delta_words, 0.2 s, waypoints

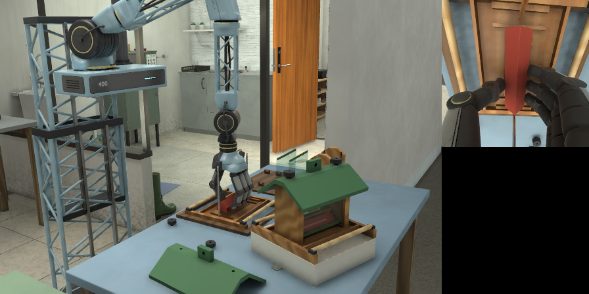R 17 564 1447, 1 100 -1, 83 -2 -56, 34, tips 0 -29 175, 30 28 178, 0 28 177, -30 28 177. Base. Camera 609, -1 25 97, 100 3 0

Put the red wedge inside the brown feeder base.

R right 0 tipaway 0 close 15t500528488i500482495m500483495r500483495 B500500500
